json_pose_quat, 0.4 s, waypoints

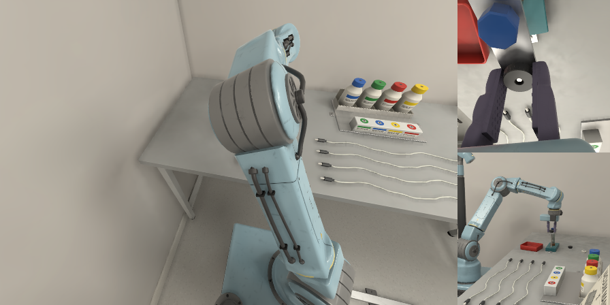R 512 168 123, 0 0 -100, 100 2 0, 24. Camera 12 200 490, 60 12 -79, 20 -98 0
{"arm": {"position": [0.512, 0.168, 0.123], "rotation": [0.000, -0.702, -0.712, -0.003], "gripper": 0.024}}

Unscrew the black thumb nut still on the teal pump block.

{"arm": {"position": [0.509, 0.177, 0.122], "rotation": [0.002, -0.325, -0.946, -0.002], "gripper": 0.016}}
